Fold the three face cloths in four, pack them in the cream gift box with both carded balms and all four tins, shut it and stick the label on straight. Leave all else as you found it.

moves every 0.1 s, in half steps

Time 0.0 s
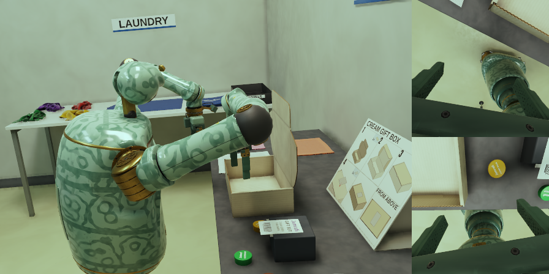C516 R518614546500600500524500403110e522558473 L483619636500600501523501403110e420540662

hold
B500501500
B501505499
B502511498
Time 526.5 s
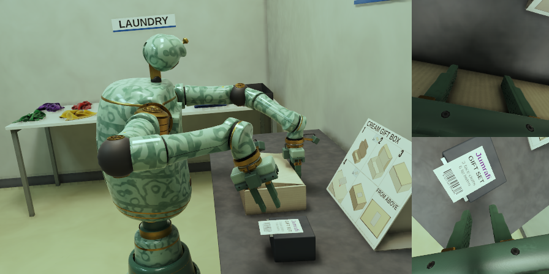C516 R535619489538593501590464476029e446568463 L572650608501600500502500400070e529573663

L432500500
L463500498
L486500499
hold
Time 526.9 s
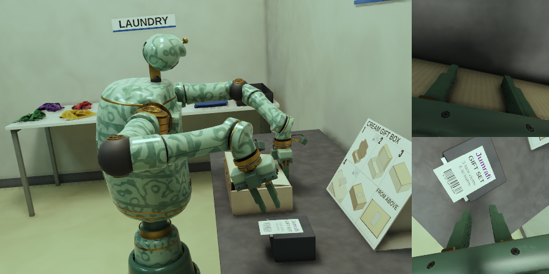C516 R535619489538593501590464476029e446568463 L563650608501600500502500400069e529571667

hold
hold
hold
L506480500501500501500
L511462500
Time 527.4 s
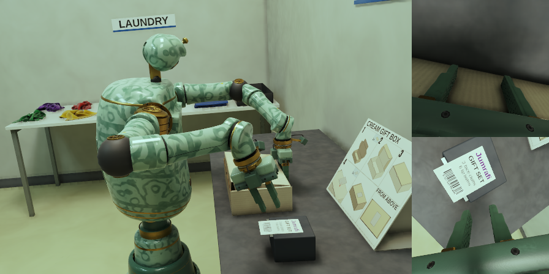C516 R535619489538593501590464476029e446568463 L563649608500600500502500400069e529570667

L511446500
L503438500
L496436501
L493438501
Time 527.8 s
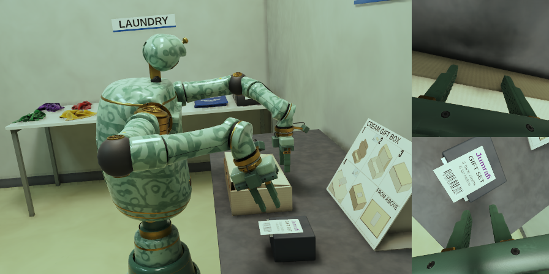C516 R535619489538593501590464476029e446568463 L565637608500600500502500400069e528563668

L479450501
L463460498
L438468497
L418474497
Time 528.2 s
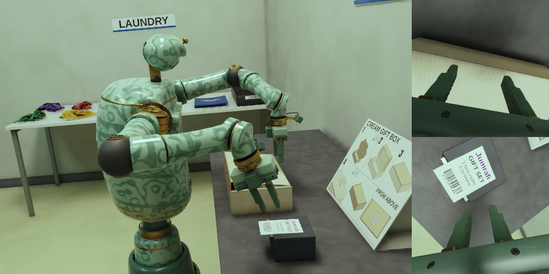C516 R535619489538593501590464476029e446568463 L557628608500600500502500400069e527555671

L411484498
L415492496
L422500498
L431504499
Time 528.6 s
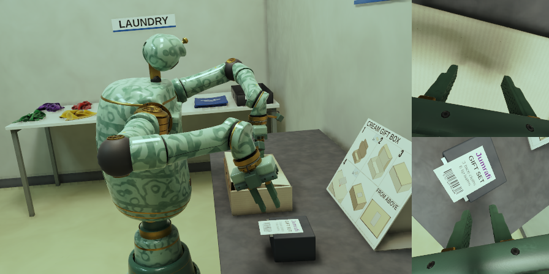C516 R535619489538593501590464476029e446568463 L539626607500600500502500400069e525549675

L436506499
L439508499
L445510499
L452510498
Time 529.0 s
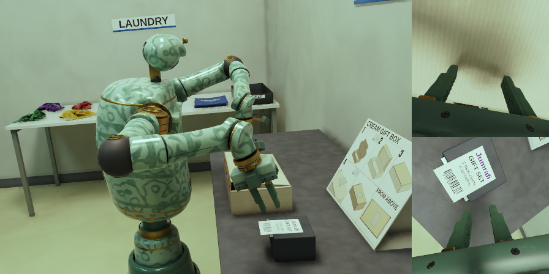C516 R534619489538593501590464476029e446568463 L527628607500600500502500400069e524547675

L470506500
L489502500
hold
hold
hold
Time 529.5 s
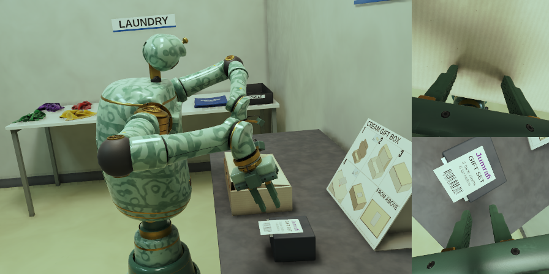C516 R535619489538593501590464476029e446568463 L523629607500600500502500400069e524547674

L499502501
L499506501
L500506500
L500506500
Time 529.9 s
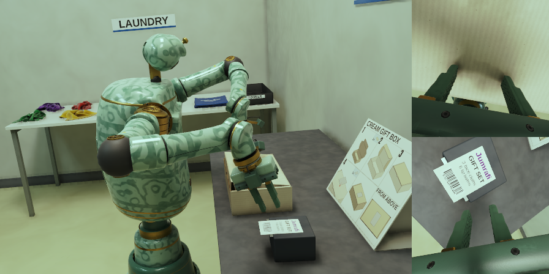C516 R535619489538593501590464476029e446568463 L523630607500600500502500400069e524547674

L500506500
L497508500
L497508500
L499508501
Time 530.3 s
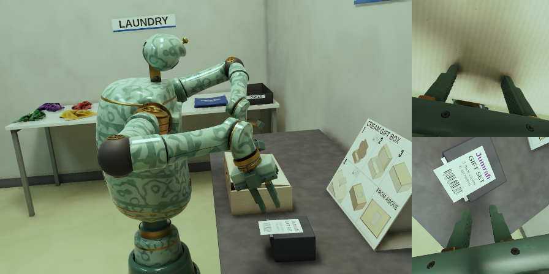C516 R535619489538593501590464476029e446568463 L523631607500600500502500400070e525548674

L499510501
L499512501
L500512500
L500512500
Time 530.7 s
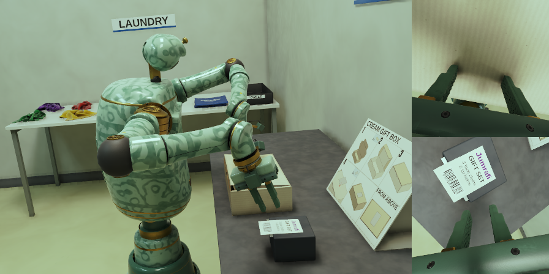C516 R534619489538593501590464476029e446568463 L523634607500600500502500400069e525550673

L500512500
L499510501
L499510501
L499510501
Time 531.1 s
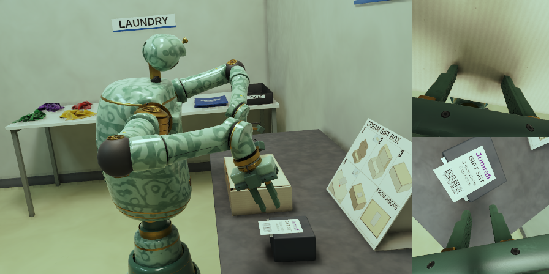C516 R534619489538593501590464476029e446568463 L523636607500600500502500400069e526551673

L499510499501500501500
L499510499
L500508500
L499508501
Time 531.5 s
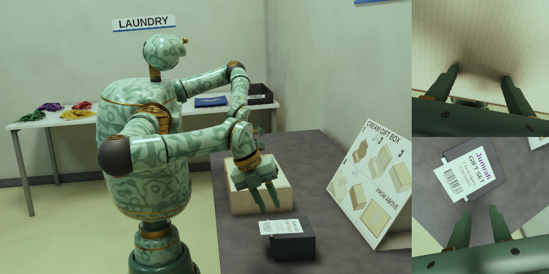C516 R535619489538593501590464476029e446568463 L523637607499600500502500400069e526552672

L499508501
L497508500
hold
hold
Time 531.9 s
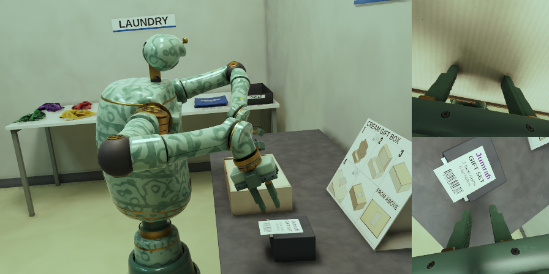C516 R535619489538593501590464476029e446568463 L523638607499600500502500400069e526553672

L499478501500502500500
L500456503501504499496
L507448510501512499500
L512454522500522500496
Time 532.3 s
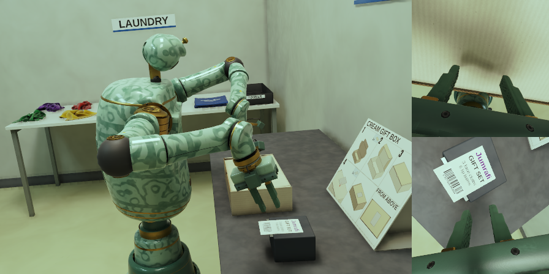C516 R534619489538593501590464476029e446568463 L523630608500600501496501400061e525548674

L527458541499528501500
L537462558500532500496
L544468568500534500500
L545472573500534500496
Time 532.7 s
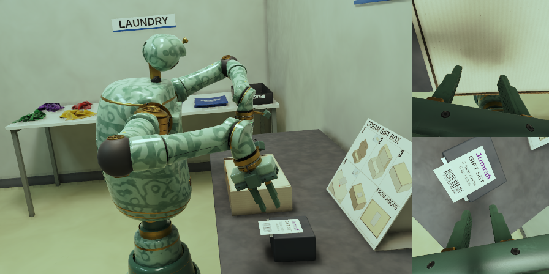C516 R534619489538593501590464476029e446568463 L532623621500600500473500404053e521547687

L543478567500536500500
L537482561500536500496
L533486557501534499500
L530488554501532499496
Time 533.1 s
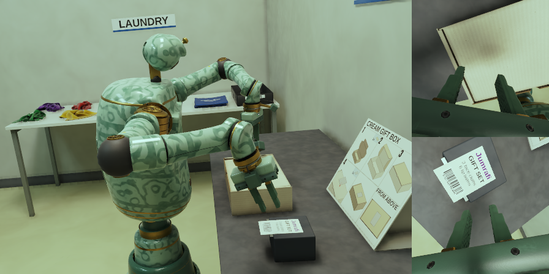C516 R535619489538593501590464476029e446568463 L539619633500600500449500414045e516550699

L528490548500530500500
L527494544500528500496
L522496539501526499500
L518496535501522499496
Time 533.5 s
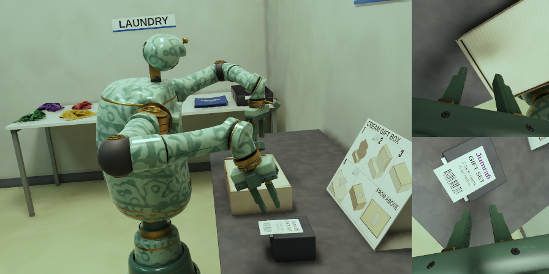C516 R535619489538593501590464476029e446568463 L545618642500600500433500426037e513554706

L510498520500512500500
L504500507500504500496
hold
L500500500500500500497
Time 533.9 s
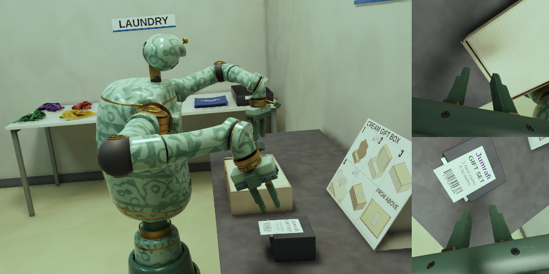C516 R535619489538593501590464476029e446568463 L546618644500600500430500428030e512555707

hold
hold
B499500500
B491500500
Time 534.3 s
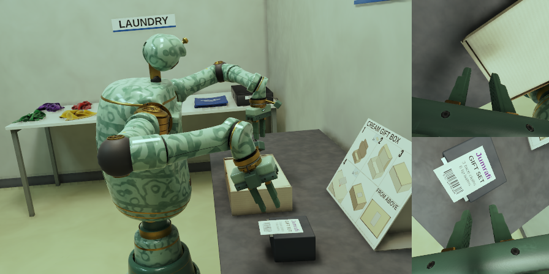C516 R534619489537593501590464476029e446568463 L546618644500600500430500428030e512555708

L497498500 B476500500
B461500501
B451500501
B448500500
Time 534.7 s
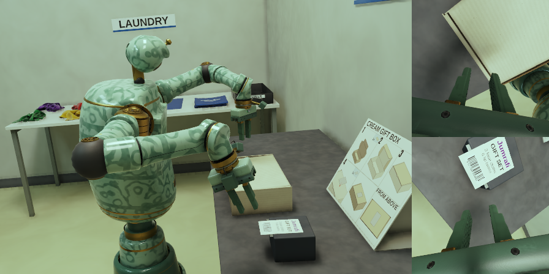C516 R517619489538593501590464476029e432568462 L528617644500600500430500428030e497555707

B453500500
B464500501
B480500501
hold
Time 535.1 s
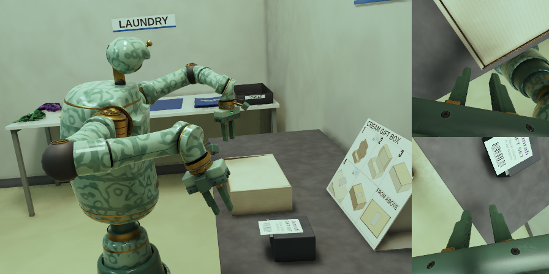C516 R504619489538592501590463476029e416568462 L515617644500600500430500428030e481555707

hold
hold
hold
hold
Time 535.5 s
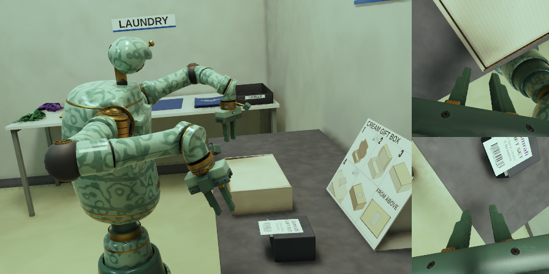C516 R505619489538593501590464476029e416568462 L516618644500600500430500428030e482555707

hold
hold
R504504502499498490500
R507508505498496480500
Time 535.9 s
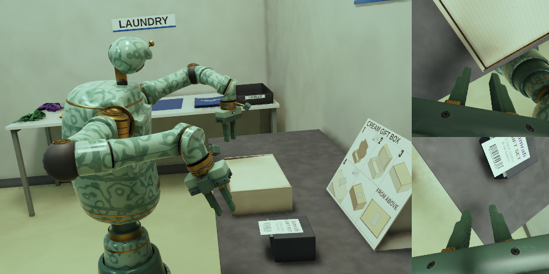C516 R506620489542591501588459477029e416568462 L516618644500600500430500428030e482555707

R510512507497494476500
R512514508495494474500
R515516508496494472500
R517518509496494469497
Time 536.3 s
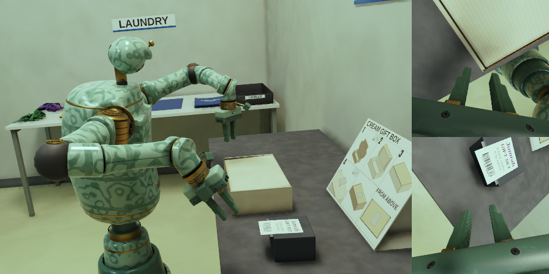C516 R509623490559581500580442482029e411567463 L516618644500600500430500428030e482555707

R518518513496494466500
R519520515496494463500
R521522516495492462500
R521524516495492462500
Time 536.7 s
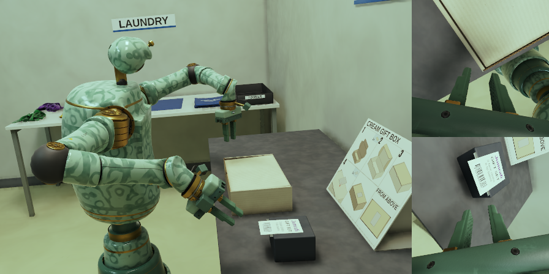C516 R513628494578563501563423489026e408569463 L516618644500600500430500428030e482555707

R520524519495496462500
R520524519492500461500
R522524521490500463500
R520522519491500467500e561514495
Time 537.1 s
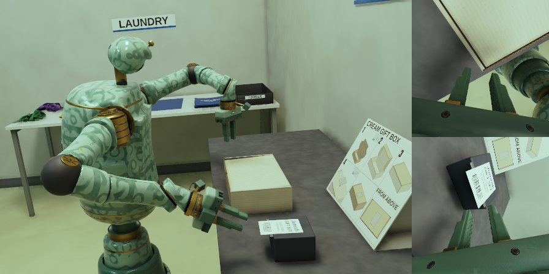C516 R517634498591541498541409494026e413576463 L516618644500600500430500428030e482555707

R518522519493500469500
R516522520494500470500
R516520520494500473500
R515518519495500477500e586510511
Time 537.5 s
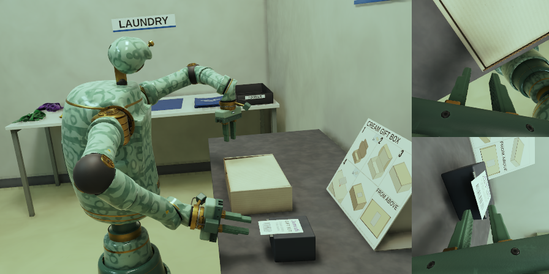C516 R521639502598522497522402499026e431577462 L516618644500600500430500428030e482555707

R508512512498500486500
R501504504
hold
hold
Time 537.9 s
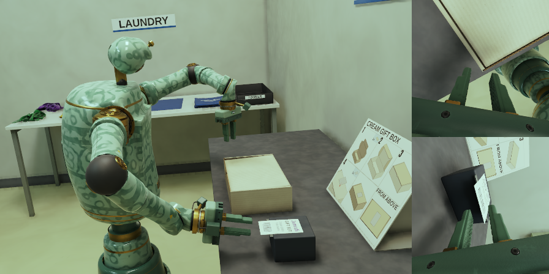C516 R522640503598517497517402499026e437578463 L516618644500600500430500428030e482555707

R506500500
R514500501500500500496
R520500501
R521500499e508506503
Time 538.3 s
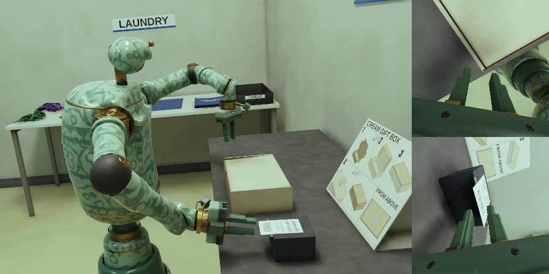C516 R525640503598517497517401499022e439579464 L516618644500600500430500428030e482555707

R524500500500500500497
R523500498
R524502500500500500497
R523502501
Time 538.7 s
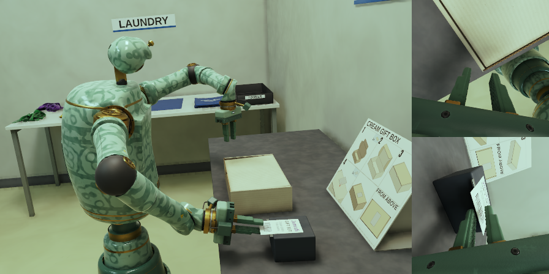C516 R530640503598517497517402499016e442580464 L516618644500600500430500428030e482555707

R521502499e508508503
R516502499
R507502499
hold
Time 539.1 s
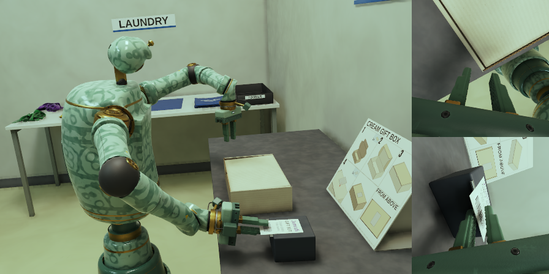C516 R533641503598517497517402499016e444581465 L516618644500600500430500428030e482555707

R500498500500500500497
R500500500500500500497
hold
hold
hold
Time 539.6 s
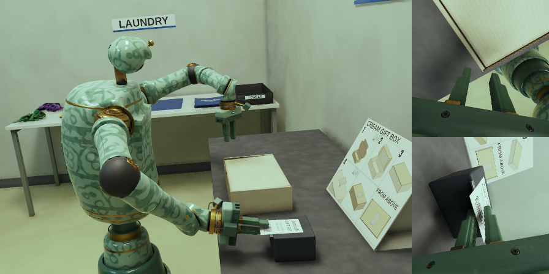C516 R533641503598517497517402499013e444581465 L516618644500600500430500428030e482555707

R497498500500500500496
hold
R500498500500500500497
hold
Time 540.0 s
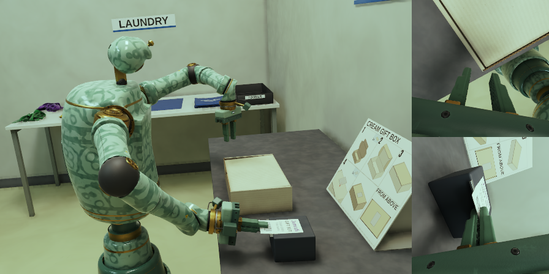C516 R533640503599517497517401500001e444581465 L516618644500600500430500428030e482555707

R500502500500500500497
hold
hold
hold
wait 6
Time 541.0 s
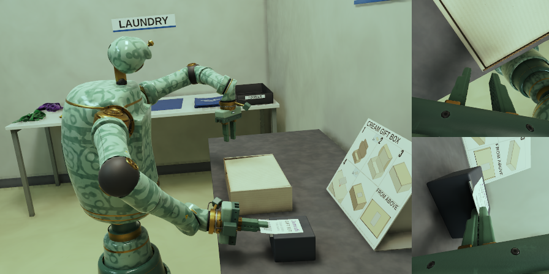C516 R533640503599516497516401500000e444581465 L516618644500600500430500428030e482555707

R499504501501500504500
R499502501
R499500501
R496496501
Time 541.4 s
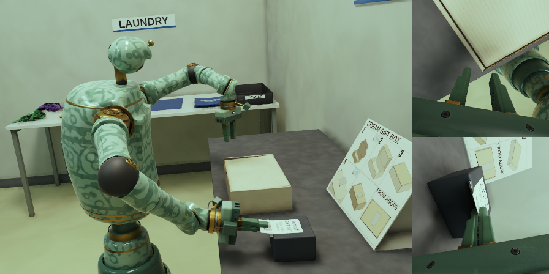C516 R533640503598517497517402500000e443581465 L516618644500600500430500428030e482555707

R496492501e485500495
R496492501501500501500
R493492501
R497492500501500501500
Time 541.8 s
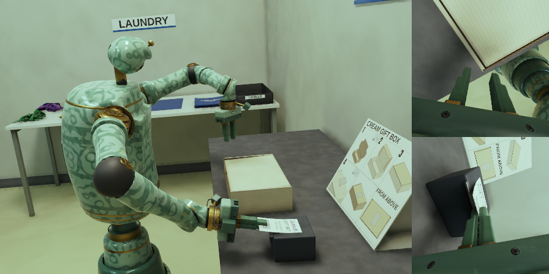C516 R532638503598518497518402499000e441581464 L516618644500600500430500428030e482555707

hold
R500498500
hold
hold
hold
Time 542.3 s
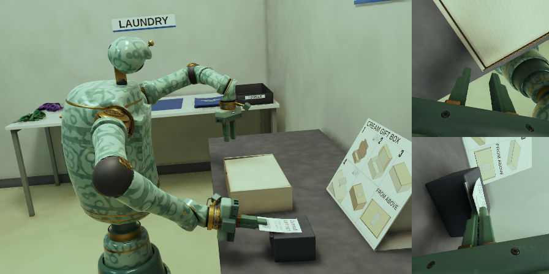C516 R532638503598519497519402499000e441580464 L516618644500600500430500428030e482555707

R494472500
R490448501
R490440504499500499500
R491448508
